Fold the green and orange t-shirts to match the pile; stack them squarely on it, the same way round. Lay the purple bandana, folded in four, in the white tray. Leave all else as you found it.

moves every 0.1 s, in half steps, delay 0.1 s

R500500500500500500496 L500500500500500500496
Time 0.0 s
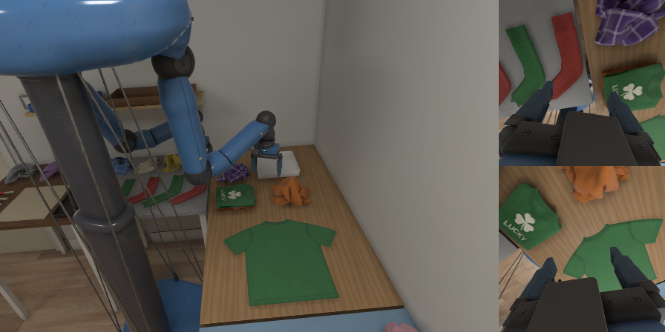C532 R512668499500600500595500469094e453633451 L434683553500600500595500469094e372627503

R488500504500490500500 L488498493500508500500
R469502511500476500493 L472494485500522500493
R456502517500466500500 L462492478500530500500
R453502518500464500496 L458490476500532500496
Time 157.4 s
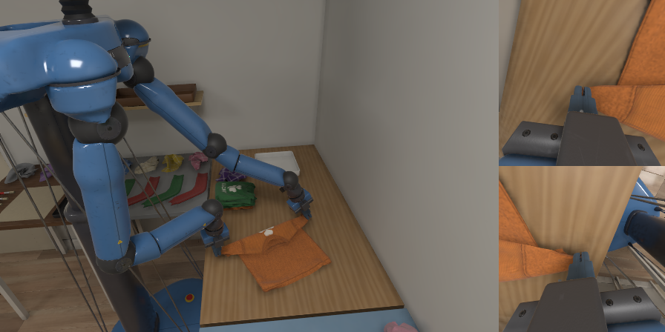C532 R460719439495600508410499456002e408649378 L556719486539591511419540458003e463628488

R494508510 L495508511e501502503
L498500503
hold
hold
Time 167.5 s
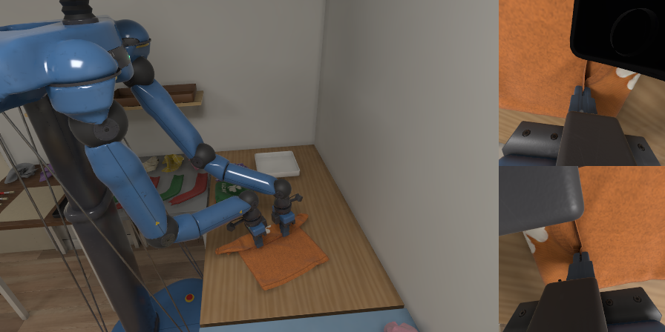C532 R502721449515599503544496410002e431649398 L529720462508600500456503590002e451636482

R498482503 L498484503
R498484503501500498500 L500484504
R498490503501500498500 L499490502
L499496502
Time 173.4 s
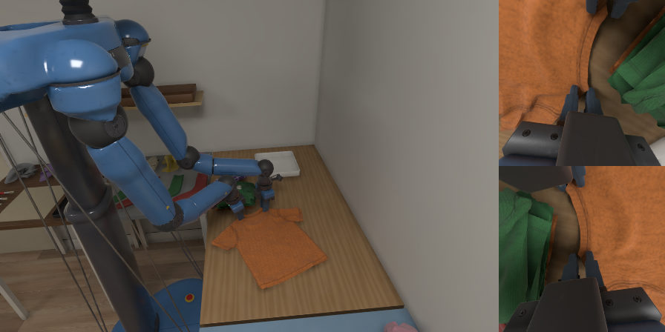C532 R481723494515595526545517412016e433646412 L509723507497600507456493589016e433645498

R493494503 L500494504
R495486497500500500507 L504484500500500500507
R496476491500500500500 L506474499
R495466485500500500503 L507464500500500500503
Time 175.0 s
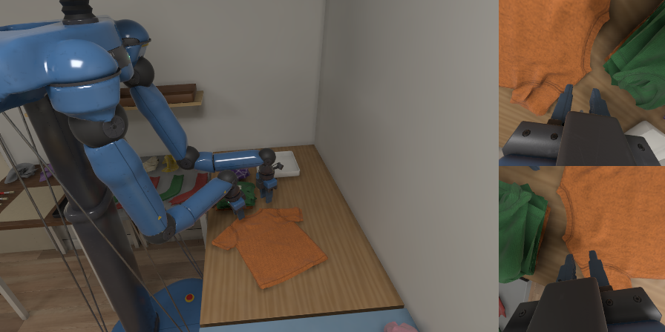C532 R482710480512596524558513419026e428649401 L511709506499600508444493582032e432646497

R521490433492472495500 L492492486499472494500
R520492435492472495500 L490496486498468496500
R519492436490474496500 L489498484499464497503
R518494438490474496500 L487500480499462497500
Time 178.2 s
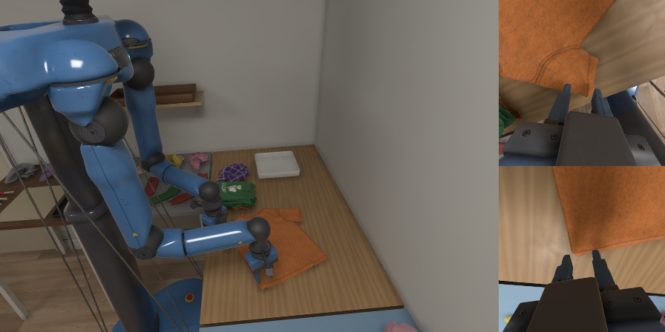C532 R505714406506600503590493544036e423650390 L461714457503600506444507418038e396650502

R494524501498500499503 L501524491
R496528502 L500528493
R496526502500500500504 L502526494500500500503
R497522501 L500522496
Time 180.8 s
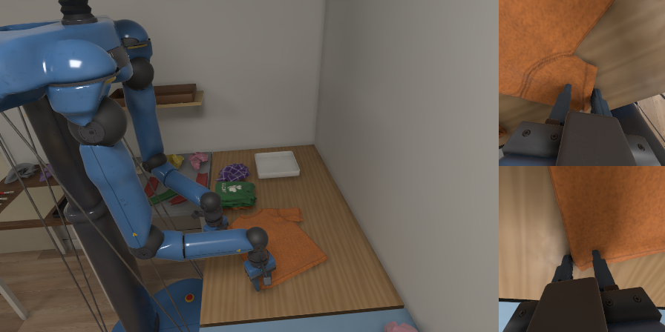C532 R503725406506600503590493544036e423650390 L461725455504600506444507418036e398650500

hold
R502506501500500500497
hold
hold
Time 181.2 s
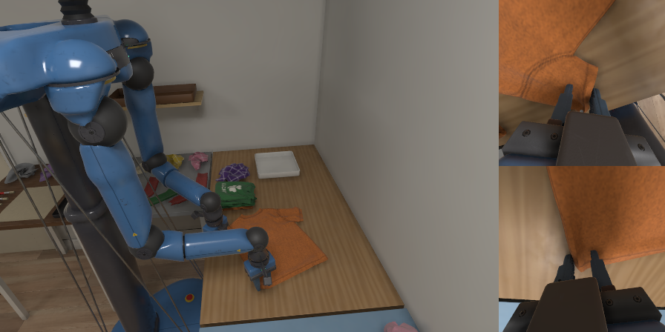C532 R504725406506600503590493544030e423650390 L461725455504600505443506418032e398650500

hold
R500506500500500500497 L502504501502500501496
hold
hold
hold
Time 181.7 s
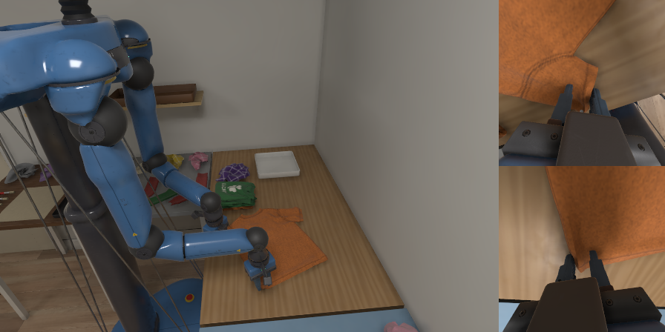C532 R504725406507600503590493544027e423650390 L461725455503600506443506418032e398650500

hold
hold
R498506499499500502497 L502504501500500500496
hold
hold
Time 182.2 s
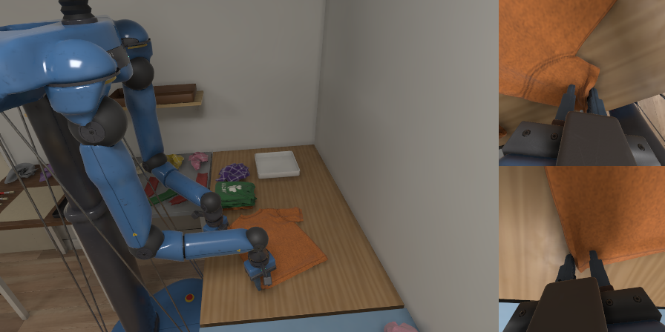C532 R504725406507600503590493544027e423650390 L461725455503600505443506418024e398650500

hold
R498506499
hold
R498506499501500503496 L500504500500500500497
hold
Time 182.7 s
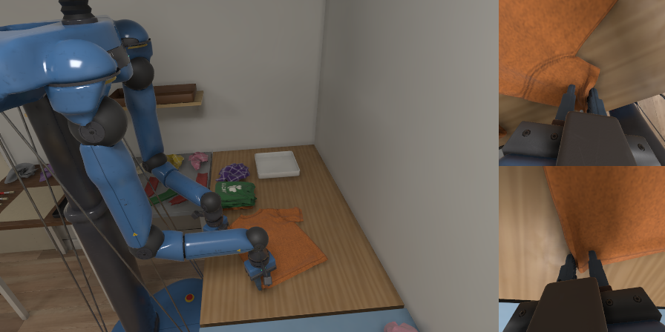C532 R504725406507600503590493544021e423650390 L461725455503600505443506418024e398650500

hold
hold
R497506498500500500496 L500504500502500501496
hold
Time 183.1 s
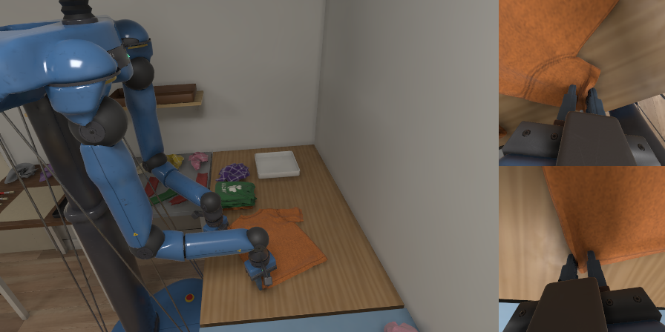C532 R504725406507600503590493544017e423650390 L462725455504600506443507418018e398650500

R497506498499500502500
hold
R497506498499500502497 L499504502499500502496
hold
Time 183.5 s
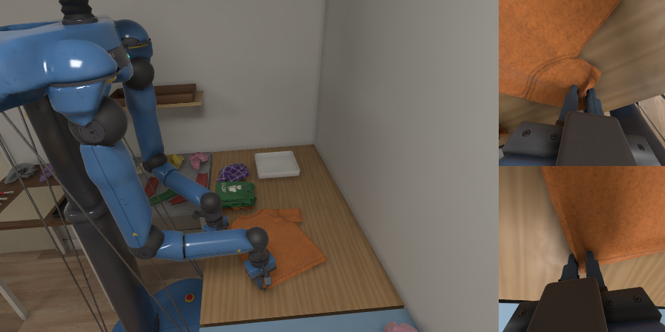C532 R504725406507600503590492544014e423650390 L462725455504600506443507418014e398650500

L498504499
L498504499500500500500
R496506500499500502493 L499504502500500500493
R496506500499500502493 L499504502500500500493
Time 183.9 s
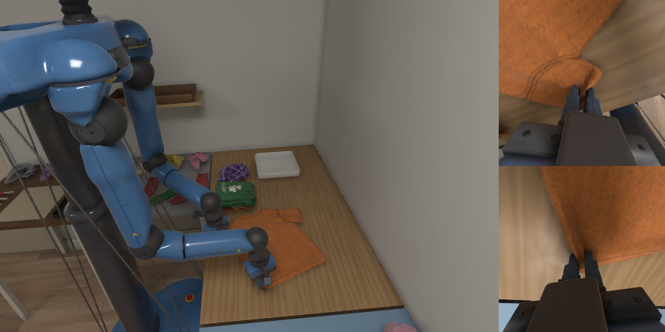C532 R504725406507600503590492544006e423650390 L462725455504600506443507418006e398650500

hold
hold
hold
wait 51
R498502499500500504500 L502496501498506503500
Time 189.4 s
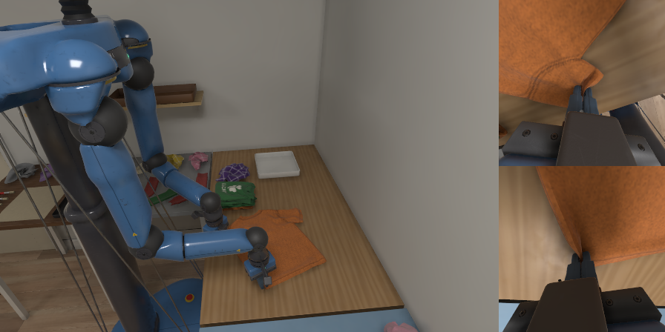C532 R504725406507600503590492544006e423650390 L461725455504600506443507418006e398650500

R498500499497500508500 L505486503498514506500
R502496501496500507500 L508478505498516506495
R502490501497500505495 L510474506497516505500
R503488502498500506500 L512472507497516505500
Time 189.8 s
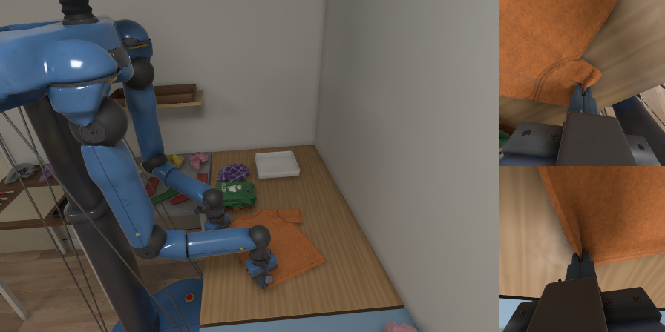C532 R504724406503600501590497544005e425650390 L463721456500600504434503425003e398650499

R503488502498500506500 L515470507497516505500
R503486502497500505500 L518470509498516506500
R506486502497500505500 L520470513498516506500
R508486503497500505500 L522470514497518505500
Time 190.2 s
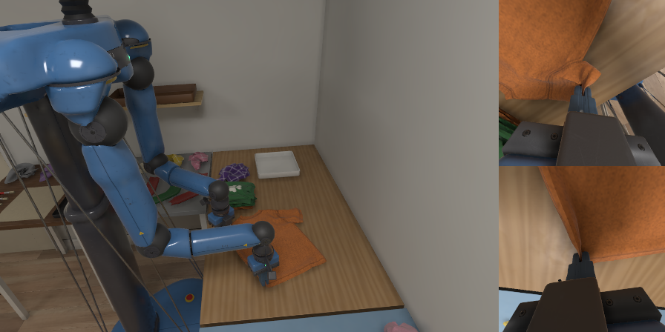C532 R505721407499600499590502544003e429650391 L467714458496600502425499433003e400650498

R507488504498500506500 L525470513497518505500
R507486504497500508500 L528472515498516506500
R508488503496500507500 L530474519498516506500
R508490503497500505500 L533478519497516505500
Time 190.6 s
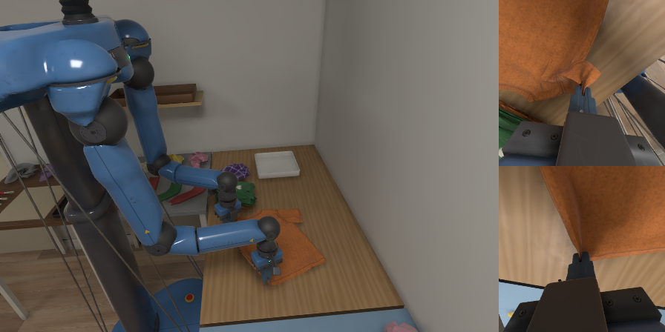C532 R507718408494600497590507544003e433649392 L473708462492600500418494444003e405650495

R508490505497500505500 L535482520497516505500
R508492505497500505500 L537486521500516504500
R510492504498500506500 L537488521500516504500
R511494505498500506500 L537494521497516505500
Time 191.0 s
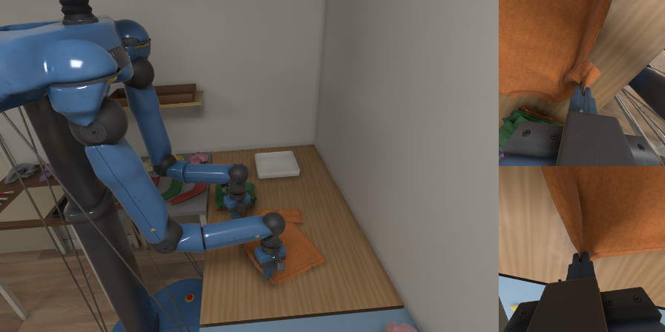C532 R509716409490599495589511543003e437649393 L481704466488599500412490454003e412650493

R508498505497500505500 L538500522497516505500
R508500505497500505500 L538504522500516504500
R510502504498500506500 L537508521500516504500
R510502504498500506500 L532514520497518505500
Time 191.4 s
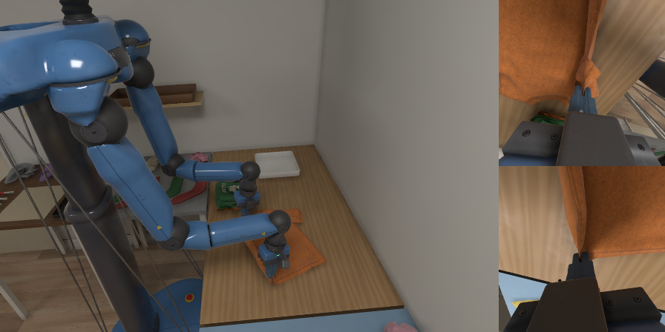C532 R511716409487599493589515543003e441648394 L488705471485599500408486464003e419649492

R507504504497500505500 L532516518497518505500
R507506504497500505500 L530520516498516503500
R507508504497500505500 L525522516498516503500
R508508503497500505500 L522524514497516505500
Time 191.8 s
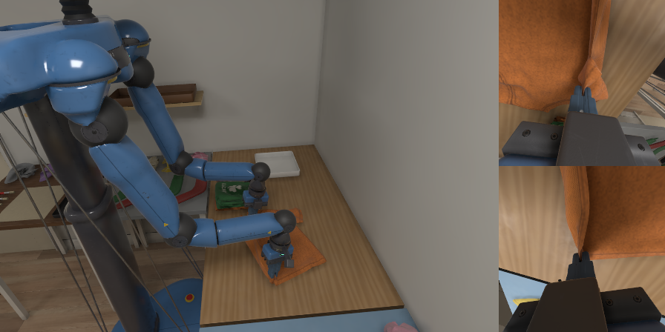C532 R513718411482598491588520543003e447646396 L496710475480598500404481478003e429647491

R506508502497500505500 L521524511497516505500
R503508502498500506500 L518526509498516503500
R503508502498500506500 L515526510500516504500
R502508501497500505500 L514524509498516506500
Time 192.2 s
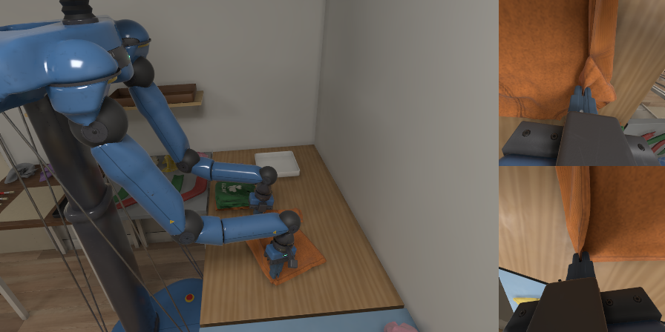C532 R514719411478597490587524543003e450645397 L500715477477597500403477489003e434645490

R502508501497500505500 L510522506497516505500
R502508501497500505500 L508520503497516505500
R502506501497500505500 L505518503498516503500
L503510502499510502500
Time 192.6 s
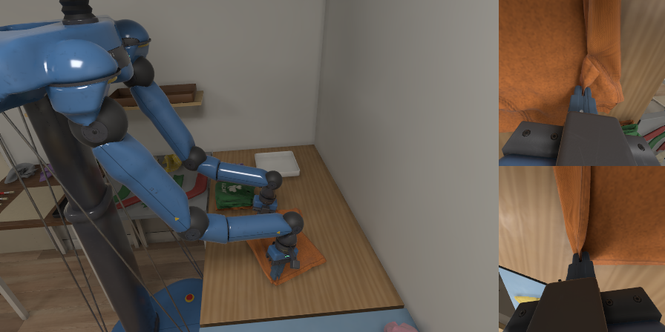C532 R514721411474596487586529542003e455642399 L502721478473596502404473503003e442642490

hold
hold
hold
R500500500
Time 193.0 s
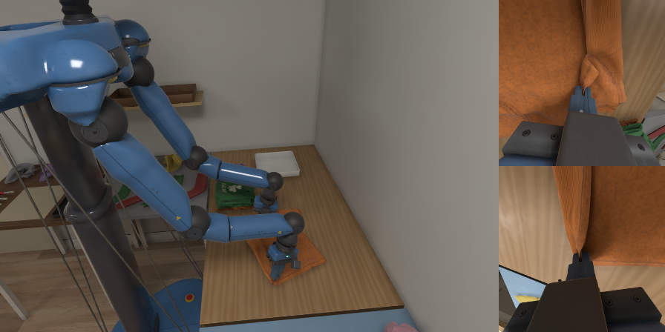C532 R514721411474596487586529542003e456642399 L502721479473596502404473504003e443641490

R500500500500500500510 L500500500500500500510
R500500500500500500506 L500500500500500500506
L500498500
R500498500
hold
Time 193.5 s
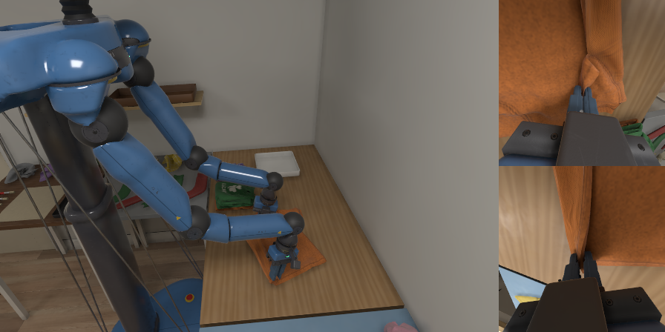C532 R514722411474596487586529542010e456642399 L502721479473596502404473504013e443641490

hold
R500500500
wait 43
R500500500500500500508 L500500500500500500508
hold
R500498500
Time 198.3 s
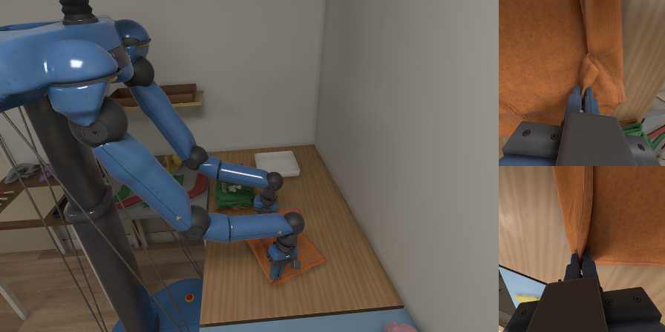C532 R514721411474596487586529542008e456642399 L502721479473596502404472504008e443641490

hold
hold
hold
hold
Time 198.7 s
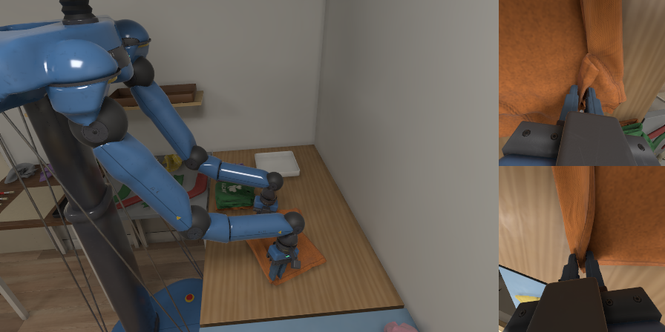C532 R514721411474596487586529542016e456642399 L502721479473596502404472504016e443641490

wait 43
R500500500500500500508 L498498499500500500508
hold
hold
hold
hold
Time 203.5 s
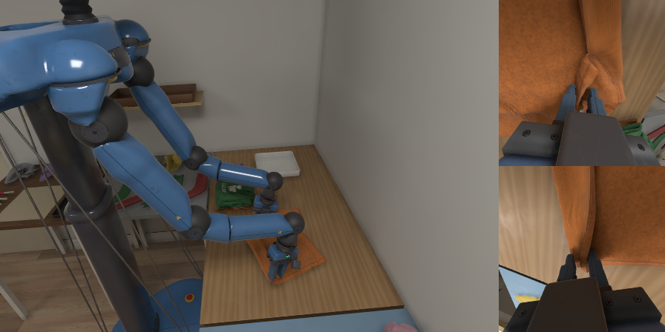C532 R514721411474596487586529542024e456642399 L502721478473596502404472504024e442641490

hold
R500500500501500498500 L500500500498500499500
R500500500506500490500 L502502501499500490500
R500502500509500482504 L502502501498500480504
R498502499509500478500 L500502500499500476500
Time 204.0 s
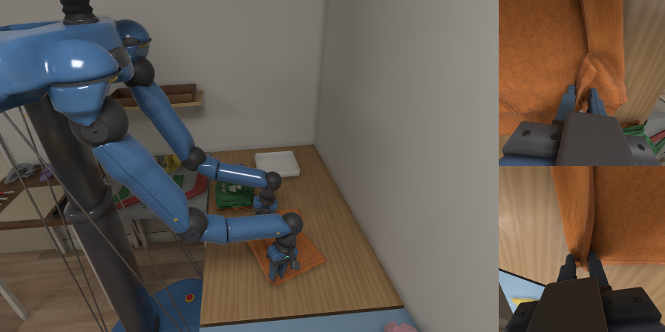C532 R515722411481598491588521543024e451644397 L503721479480598501402480504024e438644490

R498500496511500476506 L498502499500500474506
R498502496512500477500 L500502500500500474500
R499504497512500477508 L500502500497500475500
R501502498511500476500 L502502501497500475500
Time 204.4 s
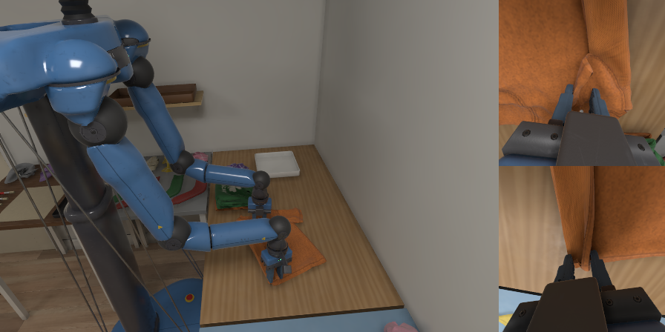C532 R514722411499600499590502544032e439648394 L502721478499600501400499504030e425648492

R503500499509500478500 L503502499498500477500
R504500500507500485500 L504502500500500486500
R505502503 L507502500
R510502506 L513500499
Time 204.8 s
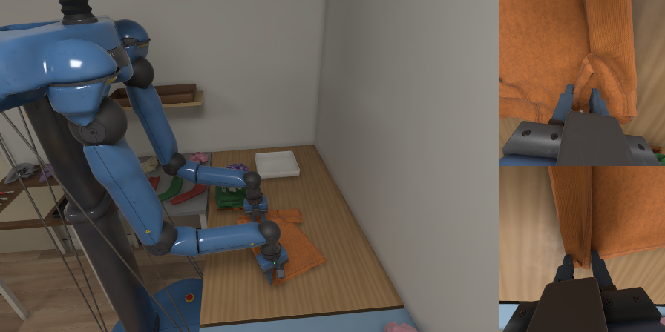C532 R515722411510599505589489543032e433649392 L503722479511599500401511504030e420649493

R516500508 L517500499
R519500507 L522502499
R518500509 L522502499
R521498511 L524498499
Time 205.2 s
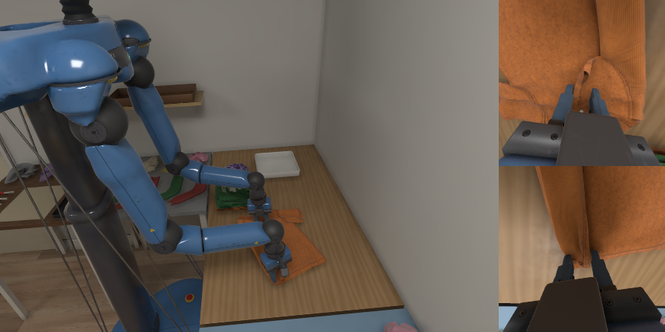C532 R519722413509599504589490544032e437649393 L508722478510599500401510504030e424648492

R521500511 L525498497
R524500511 L527500498
R522500509 L526500500
R521500511 L524500499
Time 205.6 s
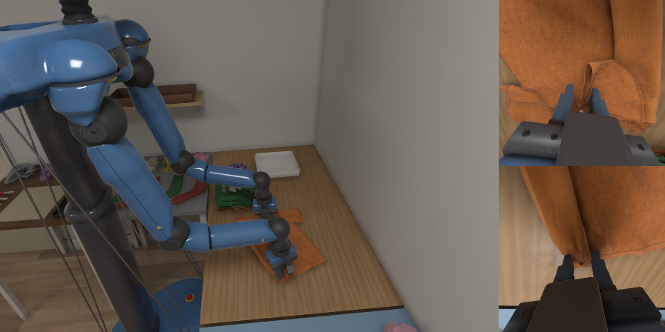C532 R523722415509599504589490544032e441648394 L513722478511599500401511504030e429647491

R520498510 L522498499500500500504
R518490509 L520492498
R516484508500500500504 L518484497500500500506
R516474508 L515472498
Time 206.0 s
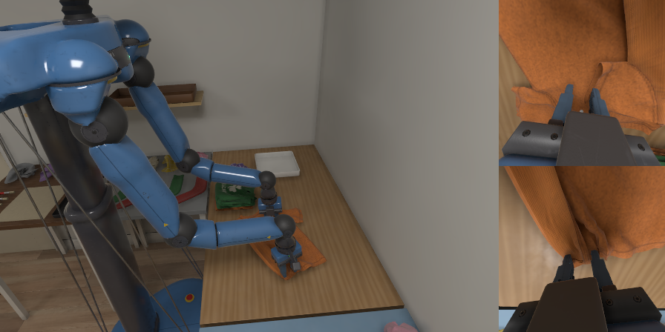C532 R528721417509599504589490543032e446646396 L518721478510599500401510504032e434645491

R516464508500500500506 L514464500
R515456507 L515456498
R515454507 L514456500
R510472504 L509472501
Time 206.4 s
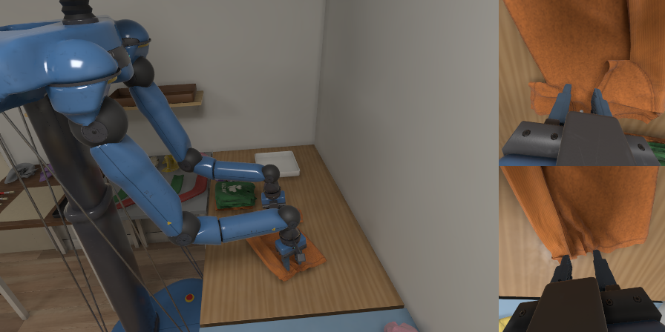C532 R532712419509599504589490544038e449645397 L522712478511599500401511504036e437644490

hold
R498500499
hold
R497502501
R493514500502500497500
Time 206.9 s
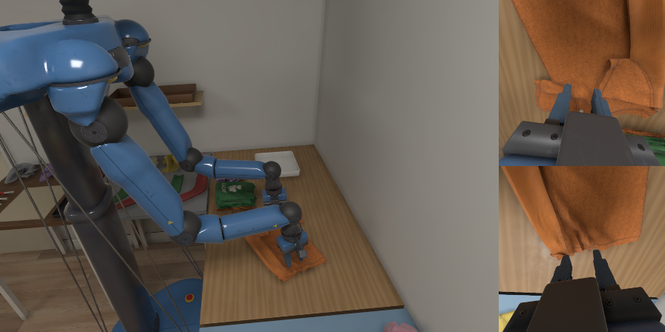C532 R532711419509599504589490543038e449645397 L522711478510599500401510504036e437644490

R486526500504500493500
R484530499504500490500
R487528499504500490500
R491524499504500493500
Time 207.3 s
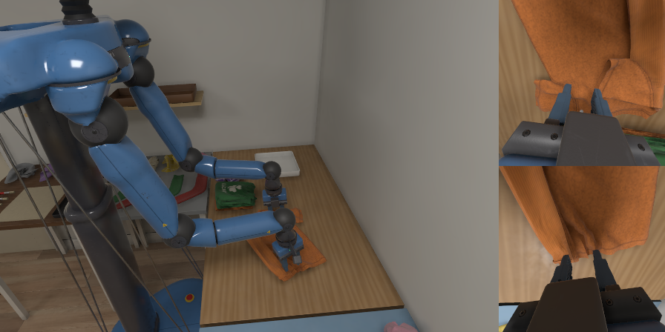C532 R529716419514599507589484543038e445647396 L522711478510599500401510504036e437644490

R494522498504500493500
R497518501
R497518501
R500514500
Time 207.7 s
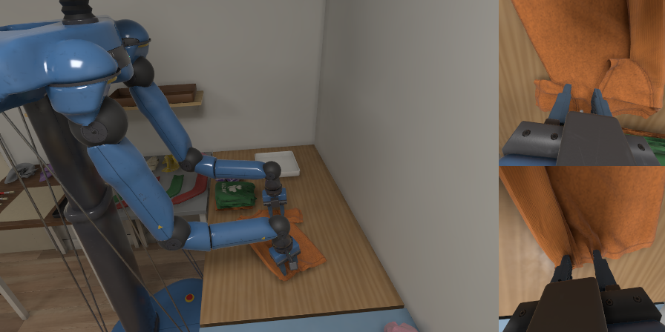C532 R528721419518598509588480543038e441648395 L522711478510599500401510504036e437644490

R500508500
R498504499
R495502497
R492502495
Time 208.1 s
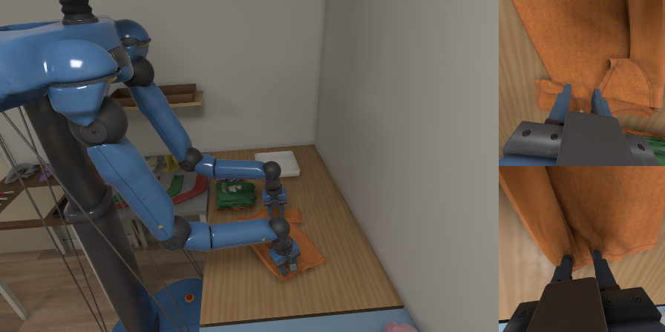C532 R528723419518598509588480543038e442647395 L522711478510599500401510504036e437644490

R487502494
R485502493
R484502492
R481502493
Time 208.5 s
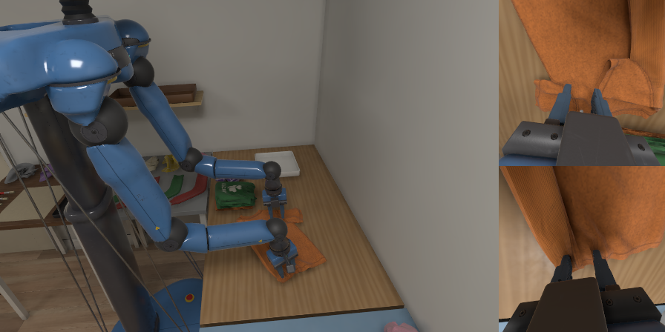C532 R526723418518598509588479543038e439648394 L522711478510599500401510504036e437644490

R481502493
R484502492
R485502493500500500500
R487502494
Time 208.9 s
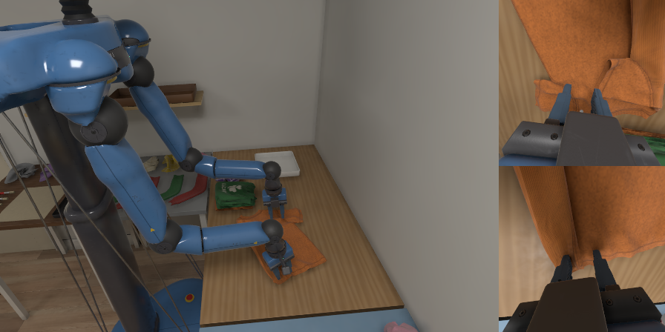C532 R522723416519598509588479543038e436649393 L522711478510599500401510504036e437644490

hold
R497496498
R498488499
R503476499
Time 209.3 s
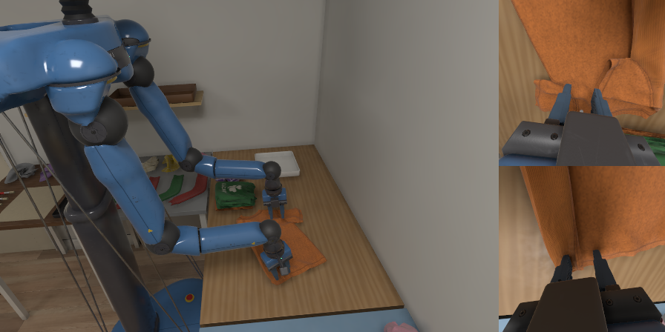C532 R521721415518598509588479543038e433649392 L522711478510599500401510504036e437644490

R506464499
R507458500
R507460500
R504474500
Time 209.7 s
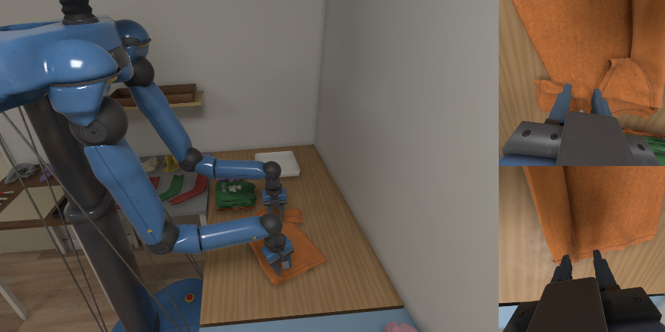C532 R522713415519598509588479543038e434649392 L522711478510599500401510504036e437644490

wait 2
R500500500
hold
R500498500 L500498500
Re500508500 Le500508500
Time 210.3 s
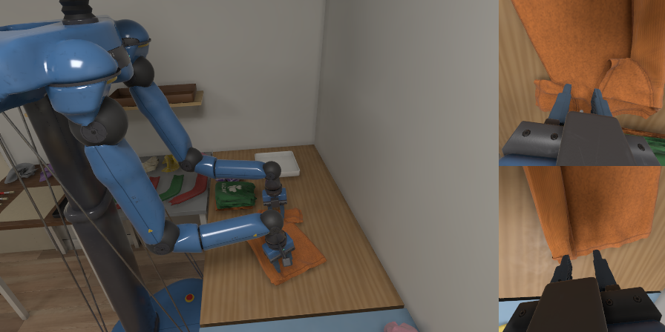C532 R523712415518598509588479543038e434649392 L522711478510599500401510504036e437644490

Re500516500 Le498516499
R500498500e500522500 L498498499e497524501
Re500528500 Le498528499
Re500532500 Le500532500
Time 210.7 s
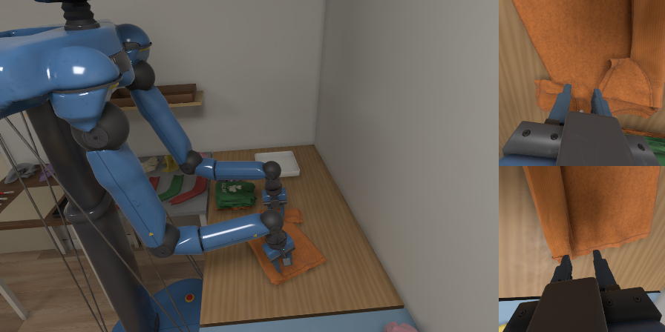C532 R523712415518598509588479543038e434654392 L522710478510599500401510504036e437649490

Re500536500 Le500534500
Re502538501 Le502538501
Re504540500 Le503540499
Re504540500 Le504540500
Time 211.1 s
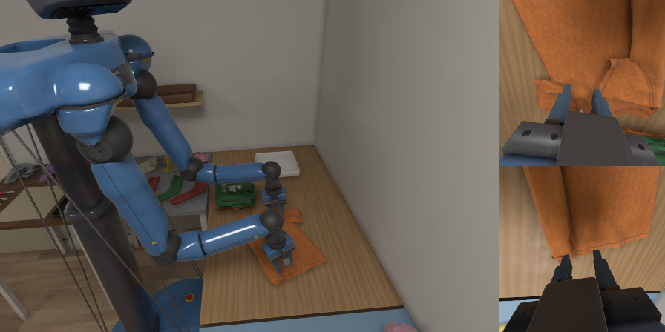C532 R523712415519598509588479543038e434660392 L522710478510599500401510504036e437655490

Re506540502 Le506538499
Re506538502 Le506538499
Re508538503 Le507536500
Re508536503 L500500500e507534500
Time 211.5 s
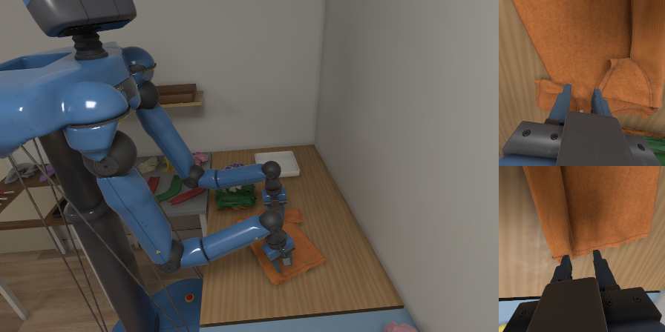C532 R523712415519598509588479543038e435669393 L522710478510599500401510504036e438663490

R500500500e508532503 Le507530500
Re506526502 L500500500e507524500
R500502500e506522502 Le506520499
Re504516500
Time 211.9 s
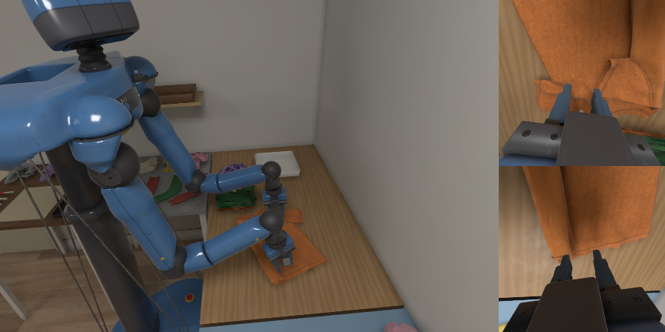C532 R523712415519598509588479543038e437676393 L522710478510599500401510504036e439670490

L500502500
hold
hold
hold
R520502510498500503500 L512502510501502503500
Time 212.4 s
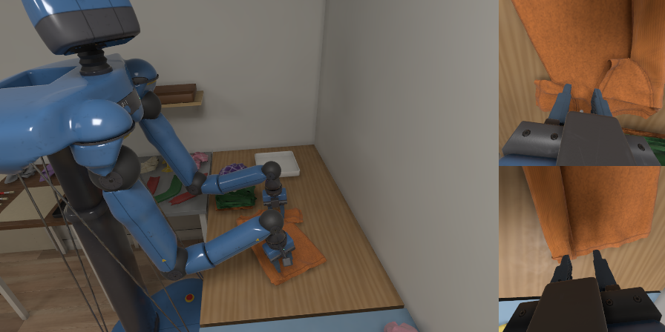C532 R523712415519598509588479543038e437678393 L522711478510599500401510504036e440672490

R540502518496500507500 L527504522501502506503
R550504522496500510500 L533504526500500507500
R549504524496500510500 L534506524498500506500
R547502523496500510500 L533504523498502506500
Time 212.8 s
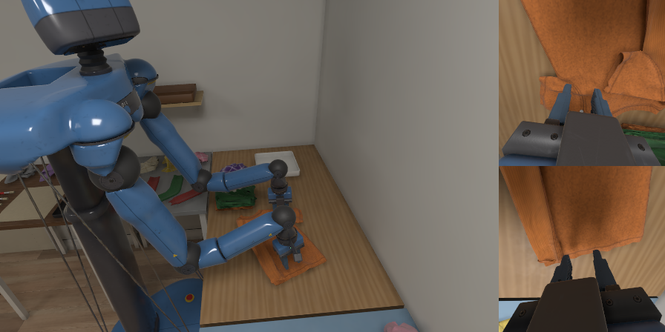C532 R531713419513599506589486543038e447675396 L528711482506600500400506505039e445670491

R547502520495500508500 L532502525501500506500
R547502520495500508500 L530502524501500506500
R547502523496500510500 L530504524501502506500
R549502524496500510500 L532506525500502507500
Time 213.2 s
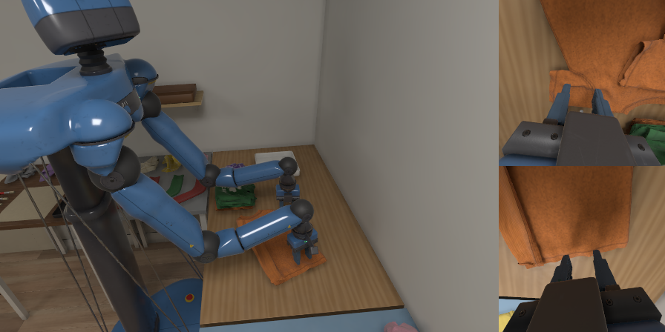C532 R543713425504600502590495544038e465667402 L536713488501600500400501506039e456663493

R548502521496500507500 L532506525
R548502521496500507500 L532504525500500504500
R547502523496500510500 L530502524500500507500
R547500523496500510500 L533502523501500506500
